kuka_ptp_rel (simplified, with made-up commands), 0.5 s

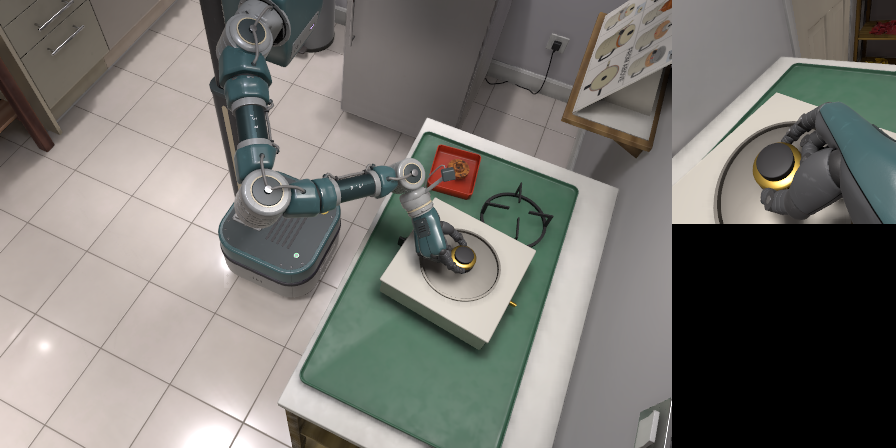R joints 63 56 -84 105 12 -75 157, 643 -274 121, 73 20 -65, 25 -97 -1, 34, tips 15 13 124, 15 79 125, 7 45 62, -10 43 55, -22 42 51. Torso joints 720. Base. Camera 610 -937 1216, -20 48 -85, 90 43 3

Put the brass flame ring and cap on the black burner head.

PTP_REL {A1 0.81, A2 -0.02, A3 -1.33, A4 -0.27, A5 0.11, A6 0.35, A7 0.71}
GRIP(40.9)
SET_thumb({thumb_x -2.3, thumb_y -25.2, thumb_z 3.1})
SET_index({index_x -2.1, index_y 25.8, index_z 4.2})
SET_middle({middle_x 0.0, middle_y -0.5, middle_z 1.0})
